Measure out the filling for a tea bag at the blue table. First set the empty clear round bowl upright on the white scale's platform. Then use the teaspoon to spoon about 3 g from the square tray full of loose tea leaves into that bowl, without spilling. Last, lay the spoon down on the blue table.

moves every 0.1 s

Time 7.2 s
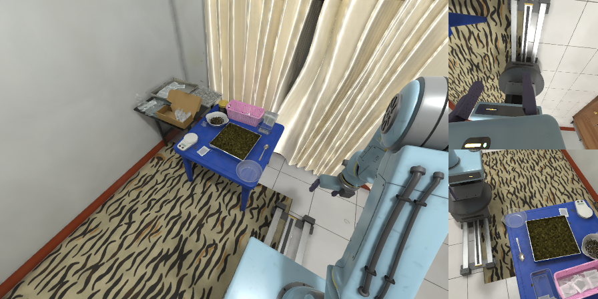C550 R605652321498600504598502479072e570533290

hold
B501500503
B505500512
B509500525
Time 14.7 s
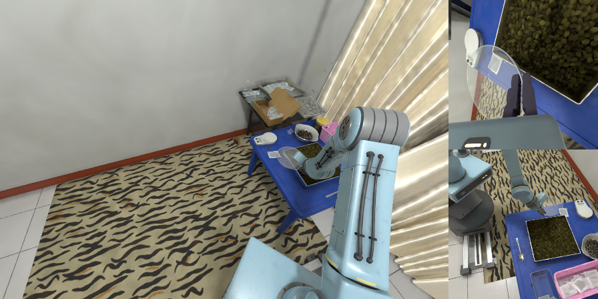C550 R600678378510577563575536444004e582563316

R482498558501508500500e444520524
R481499558501508500500e451525521
R482499557500508500500e461528518
R483500556500508500500e474529515
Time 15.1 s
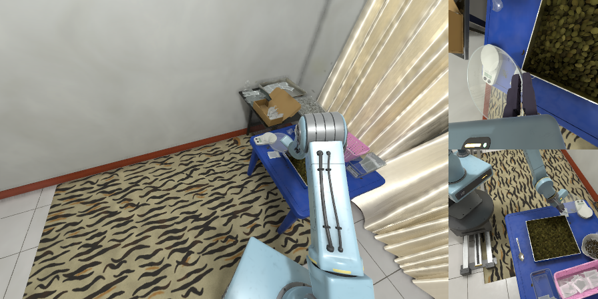C550 R592678402517577561567536435004e561573325

R487505548500506500500e488530513
R492512538500504499500e499531512
R497519527
R500522519
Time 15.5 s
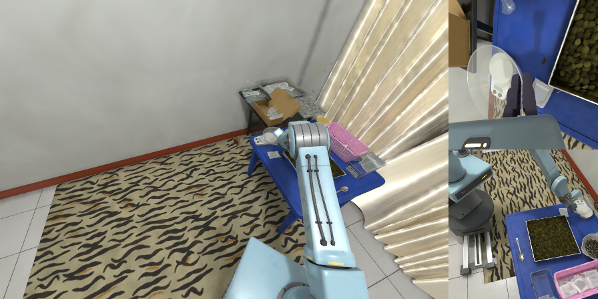C550 R588684418521577560564536432004e560586330

R502515509501500500500
R502505503
hold
hold
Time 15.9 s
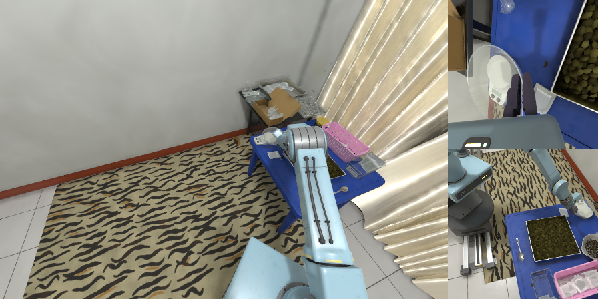C550 R589687419521577561564536432004e561591331

hold
hold
R503502504
R505503507499500500500
R505503505
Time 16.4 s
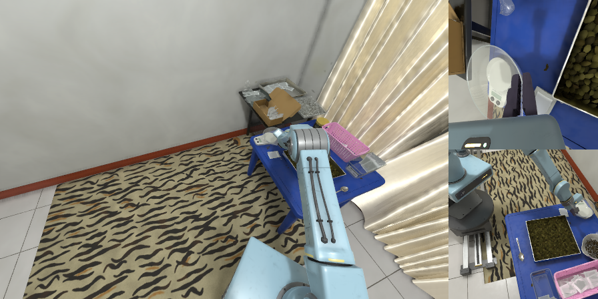C550 R590687421522577560564535431004e563593332

hold
hold
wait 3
R500502501
R500504501
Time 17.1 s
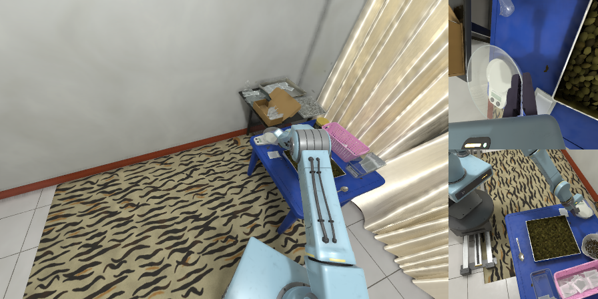C550 R590687421522577560564536432004e565593332

R500505500501500500500
R499505500
R499506500
R500506500
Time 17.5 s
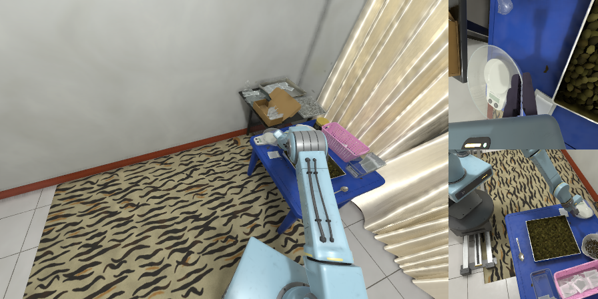C550 R590690421522577561564536432004e563596332

R500505500
R499505500
R500503500
R500500499
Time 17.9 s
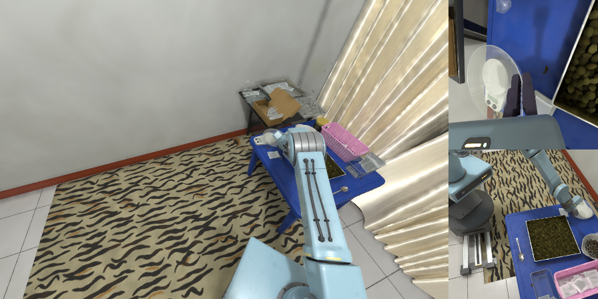C550 R590691422521576561564537432004e563597333

hold
hold
hold
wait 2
R500499501
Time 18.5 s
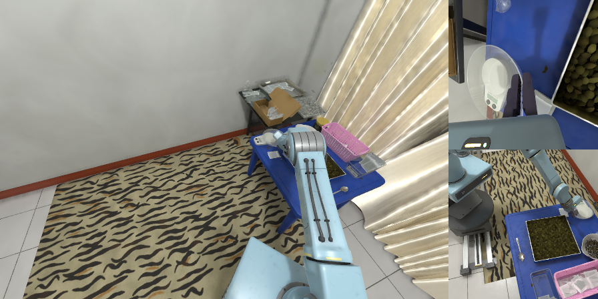C550 R590691421521577561564536432004e563597333

R499499502
R499499503
R499499504499500500500
R498499506
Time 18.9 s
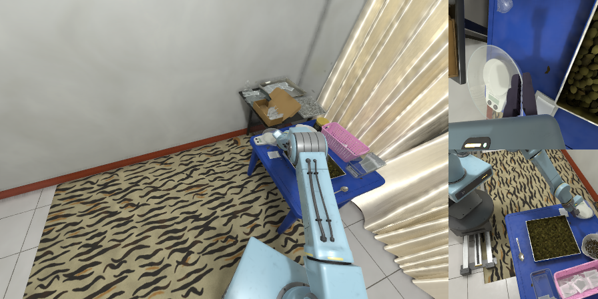C550 R590691423522577560564535432004e564597333

R498500506
R498501505
R499500505
R498500505
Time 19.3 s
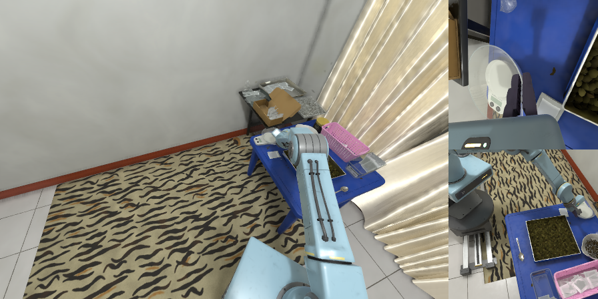C550 R589691425522577560564535431004e566599333

R498501505
hold
R500500502
hold
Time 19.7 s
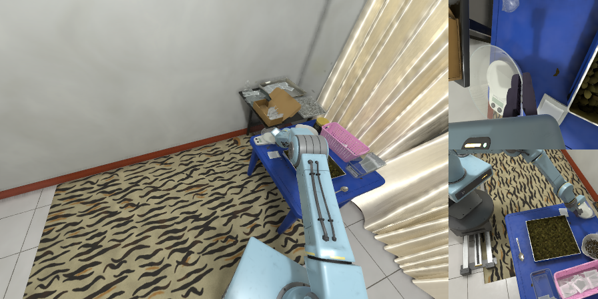C550 R589691426522577560564536432004e566600333

hold
hold
R500500500500500500520
hold
hold
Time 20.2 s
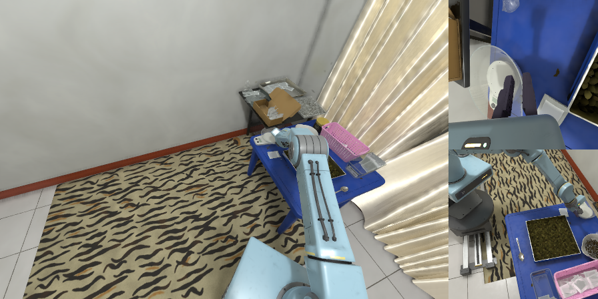C550 R589691426522577560564536432022e567601333

hold
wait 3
R500501499
R501501498
R501501498
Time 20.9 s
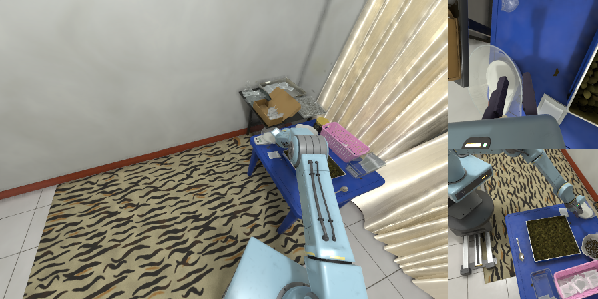C550 R589692426522577560564535431026e566600333

R502500499
hold
hold
hold
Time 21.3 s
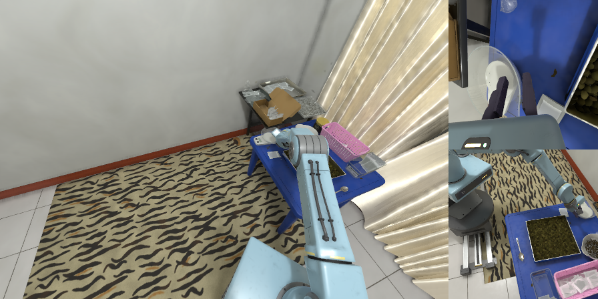C550 R589692426522577560564535432026e567600333

R498487492
R498474483
R506473474498499498500
R517483466495499495500
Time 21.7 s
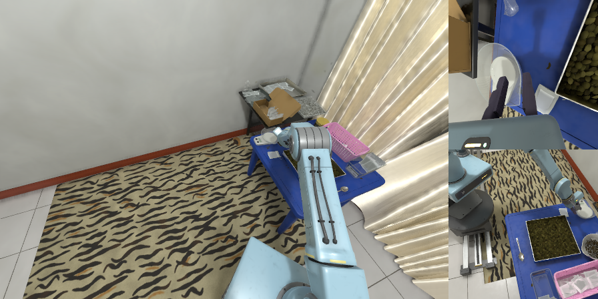C550 R590684419522577560565534432026e563589331

R526488458492499493500
R532491453490498491500
R536494451490499491500
R536495450490500491500
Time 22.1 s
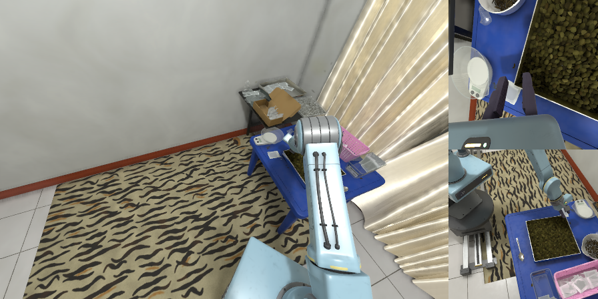C550 R602679400530581550569518430026e561577326

R536496450491501493500
R536499451492503494500
R535502452494507495500
R534504452496509496500
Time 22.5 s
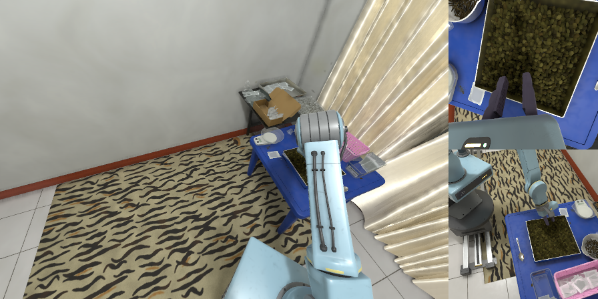C550 R618678379540583540567503426026e559572325

R535506452498512498500
R536508451499514499500
R534510452499515500500
R534511452499515500500
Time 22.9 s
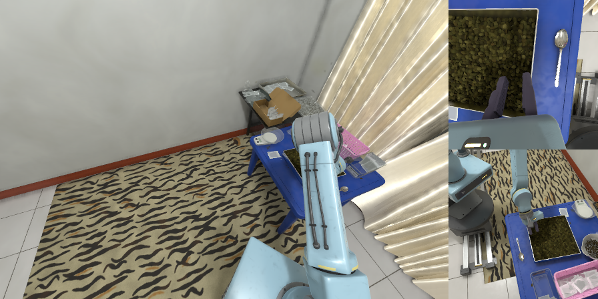C550 R631681361547583531554501416026e560575326

R529515460500513500500
R520520471500510500500
R512528483
R505531494500502500500
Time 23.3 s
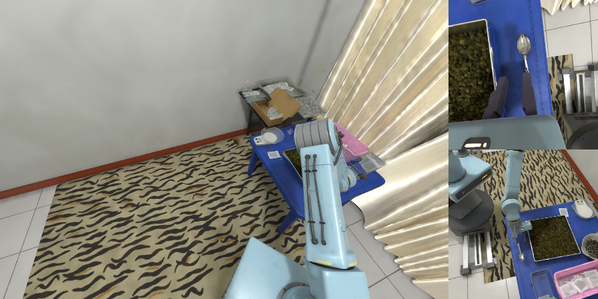C550 R642690345552583521538501407026e564584329

R500522500
hold
hold
R500500500
R500501500500501500500
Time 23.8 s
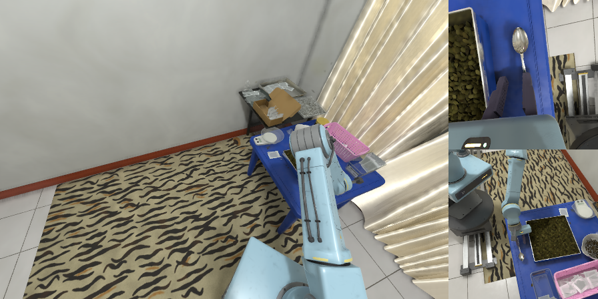C550 R643695345552583521537501407026e564590331

R498505498499505500500
R496509496499508500500
R496510497499507500500e493510503
R498509498e494512503
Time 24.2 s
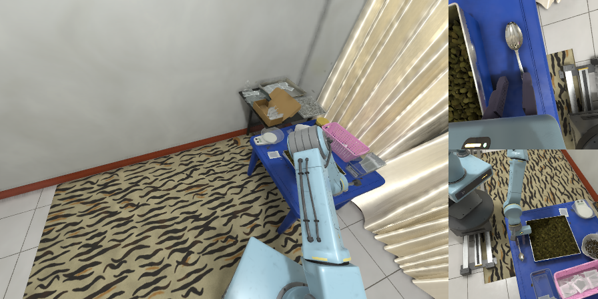C550 R642698343553583516530500405026e563593332

R500506500
hold
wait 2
R500501500
R500503500501500500500
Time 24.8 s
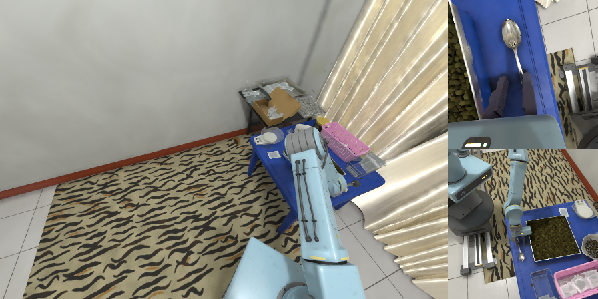C550 R641700343554583515529499404026e562594332

R500505500
R500500500
hold
hold
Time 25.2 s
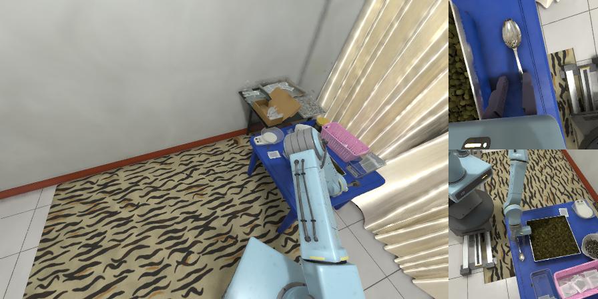C550 R641700343554583516528500404026e561595332

hold
hold
hold
hold
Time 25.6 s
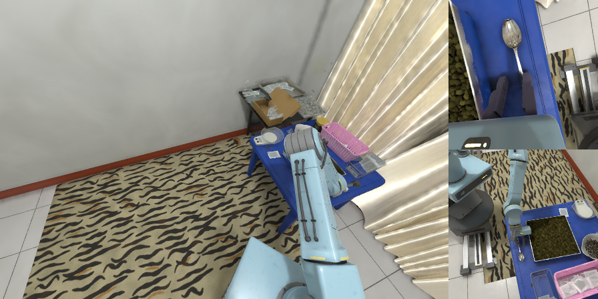C550 R641700343554583516529500404026e562595332

R500499500
hold
hold
hold
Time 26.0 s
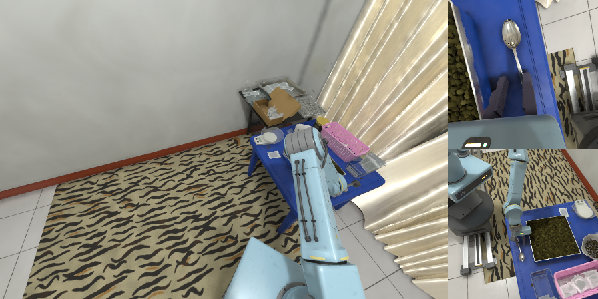C550 R641699343554583516529500404026e562594332

hold
hold
hold
R499491499
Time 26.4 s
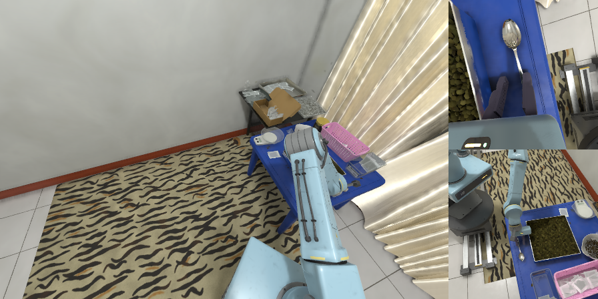C550 R641699343554583516529500404026e562594332

R499484497500498500500
R499493496500497500500
R499507497499497500500
R499509498499498500500
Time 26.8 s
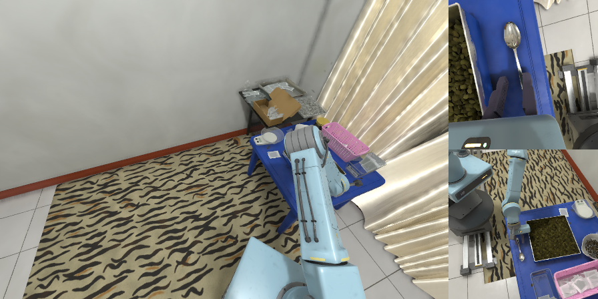C550 R641697342553583517532500405026e561593332

hold
hold
hold
R500501499
R500503499
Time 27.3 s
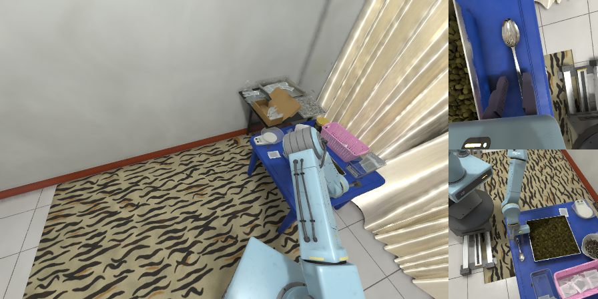C550 R641698342553583518532499405026e560594332

R500504500
R500504500501499500500
R500504500
R500505499
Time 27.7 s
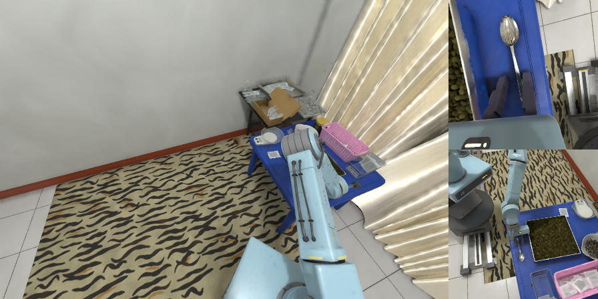C550 R641700342553583519533500406026e560596333

R500505500
R500505500
hold
R500500500
hold
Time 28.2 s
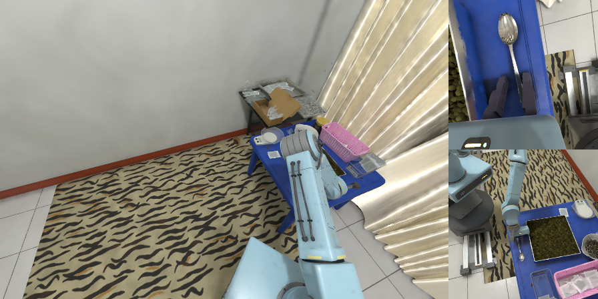C550 R641701341553583519533500406026e560598333

hold
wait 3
R500500501500500500474
R499500502
R499500503
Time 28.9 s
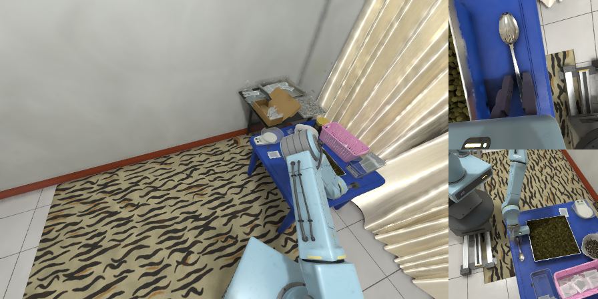C550 R641701342553583519533500406011e560597333

R499500503
hold
hold
hold
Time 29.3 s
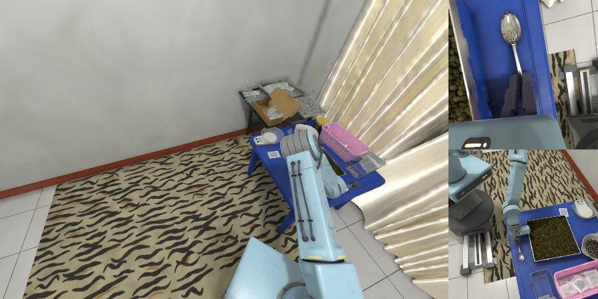C550 R640701342553583519533500406007e560597333

R500479500
R500460501500499500500
R499457503499494501500
R498468506497488502500
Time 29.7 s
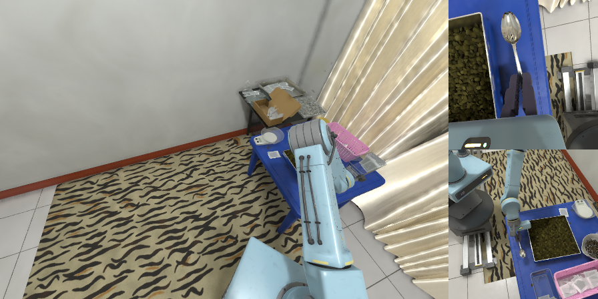C550 R640687344551583521539500408007e561584329

R497475509496481503500
R495482512496475505500
R495488514495471506500
R495491515494470505500
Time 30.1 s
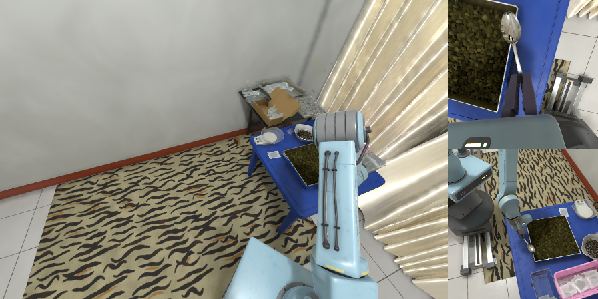C550 R638680349535588532571498430007e571570323

R495495513494473505500e538480481
R495497511494475504500e538484481
R496497510494477503500e526492487
R495498511493477503500e506503499
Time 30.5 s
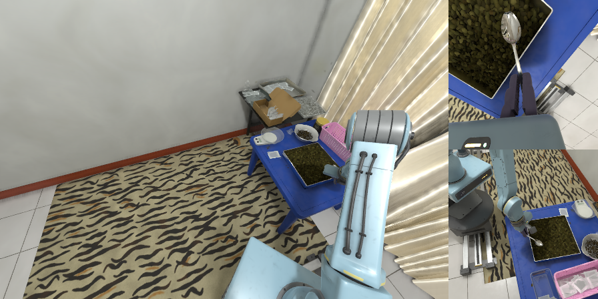C550 R636678355518593534592497461007e584564316

R495499510492476503500e497509506
R495500510490474502500
R496500510488471501500
R496501511487469500500
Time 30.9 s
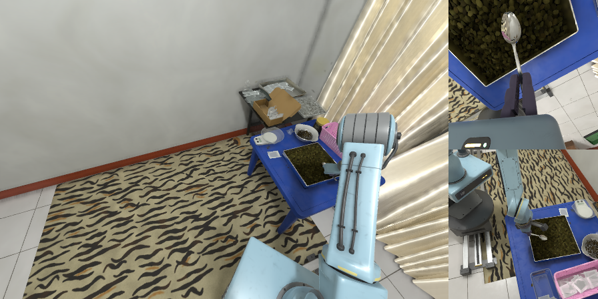C550 R634677359505597525600496495007e583568319

R496502511486469499500
R497503511486469499500
R497503511486469499500
R499502508490478499500
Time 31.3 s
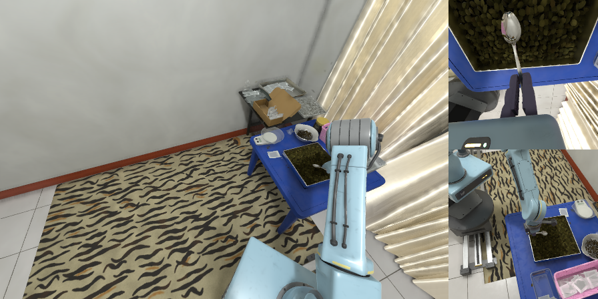C550 R633679364499600504589500545007e582577323

R499500504496491499500
hold
R500500500500500500500
hold
hold
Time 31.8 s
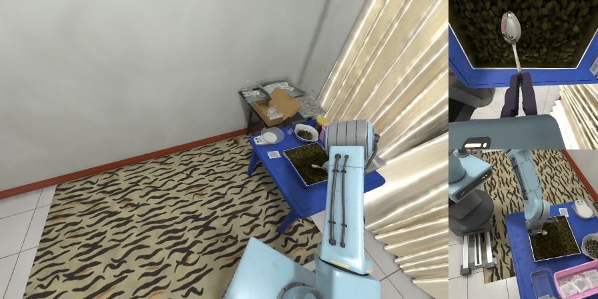C550 R633679365499600502587500549007e581578324

R499506503499500499500
R498517507497500498500
R496523511
R494520512
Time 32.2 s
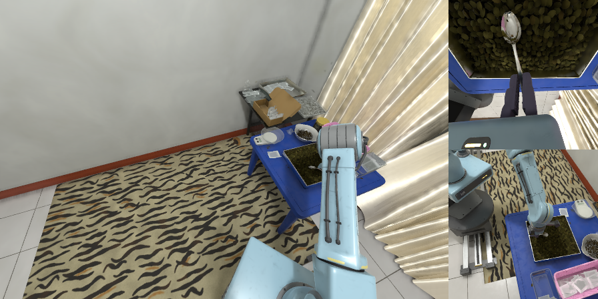C550 R632685368501600499587500549007e580585327

R493516513502500501500
R492514514504500502500
R492511515506500503500
R490510517508499504500
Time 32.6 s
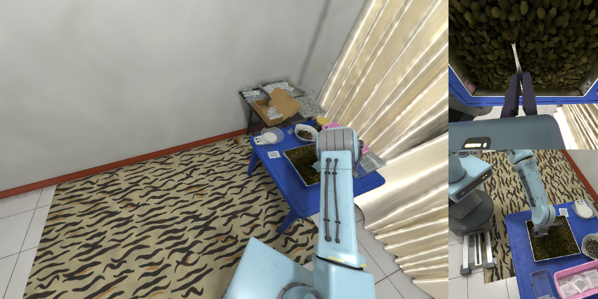C550 R628691374497600505587500549007e581589328

R490508517509499505500
R491507517510500506500
R493506513511500507500
R495504509513500508500
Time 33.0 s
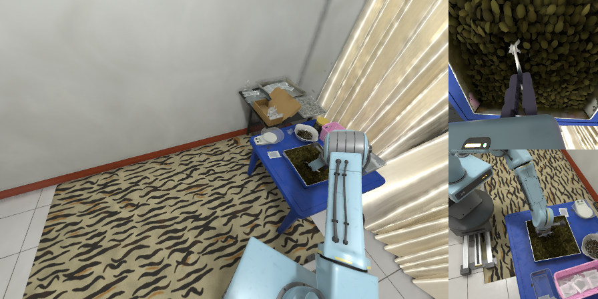C550 R625694380489598518587500549007e587590326

R497501505515500509500
R497499504516500509500
R496496503517500509500
R495491503516500509500
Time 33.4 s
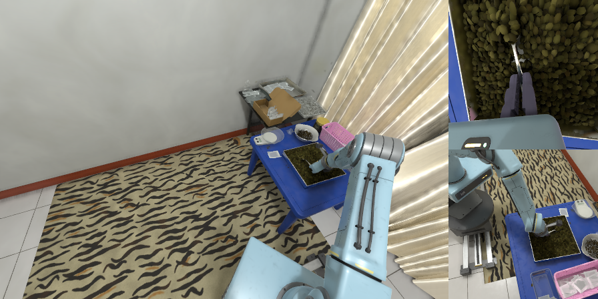C550 R623693382476587543587500549007e601586319

R490487504512500507500
R482487507507499504500
R476487509504499502500
R474488509
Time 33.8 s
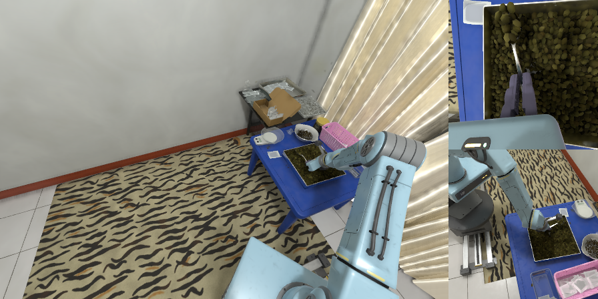C550 R616688385471581551587500550007e606582315

R472489511
R473489514
R475493518
R477495526
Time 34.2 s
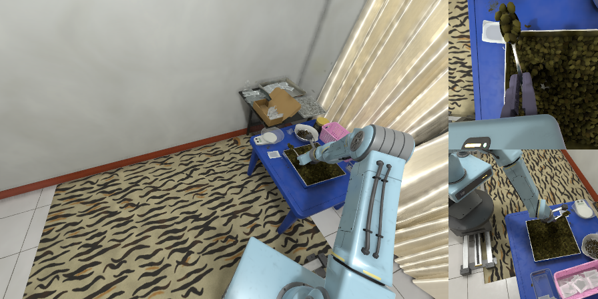C550 R603683392471581551587500550007e598579318

R478499531
R480500533
R479500534
R479500533
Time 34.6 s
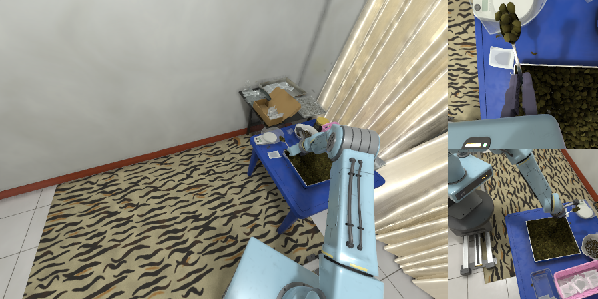C550 R594683407470581551587501550007e588585325

R479500533
R480500533
R485499525
R494500511
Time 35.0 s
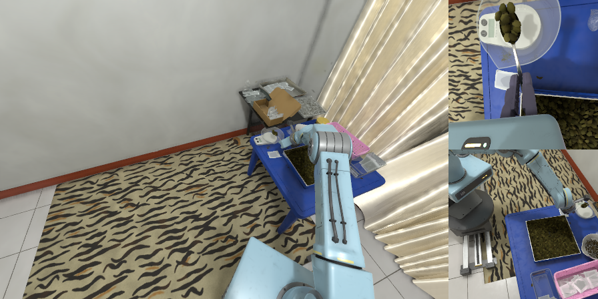C550 R587683418471581551587500549007e579594330

hold
hold
hold
hold
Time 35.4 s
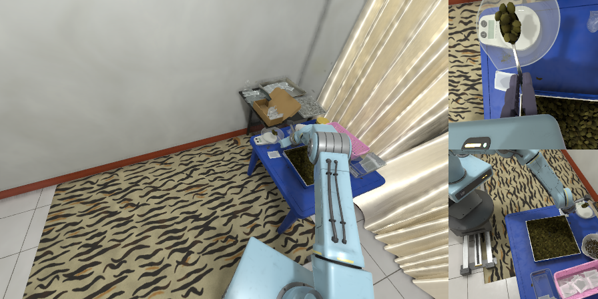C550 R587683418471581551587500549007e579594330

R501498501501498489500
R502496502501496478500
R502494503502495473500
R504495503502496473500
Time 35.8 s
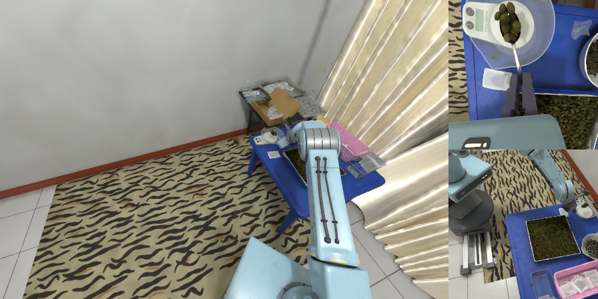C550 R588682419493585552580473554007e570591331

R503494503502496473500
R503493503502495473500
R503493503502494474500
R502494503502494474500
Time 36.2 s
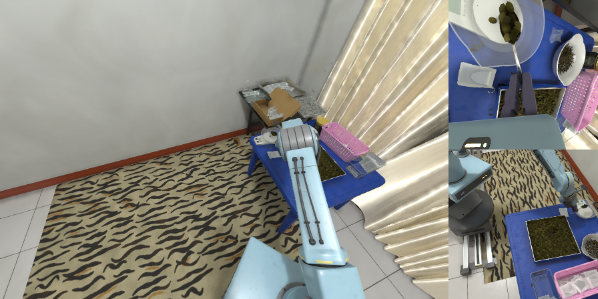C550 R589679420518582555562447558007e554590331

R501494504503493474500
R501493504503492474500
R501493503502491475500
R500493504502489476500
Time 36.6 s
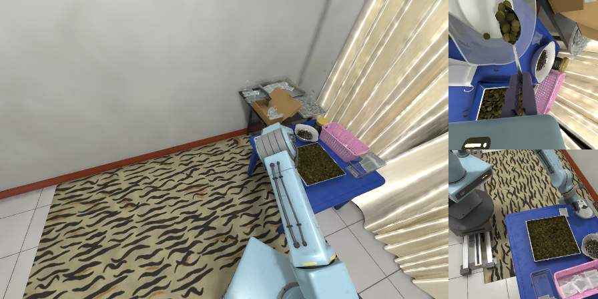C550 R590676422539568562531427561007e539594331

R499494503502488476500
R499494504503488476500
R498495504502487477500
R498495504502486478500
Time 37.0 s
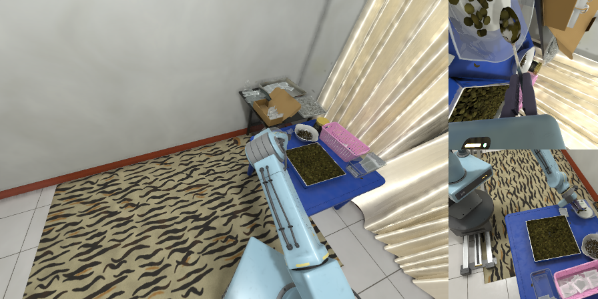C550 R589674424548548573487421560007e532599330

R498494504502485478500
R497495504501485478500
R497495503501485478500
R496495504502485479500
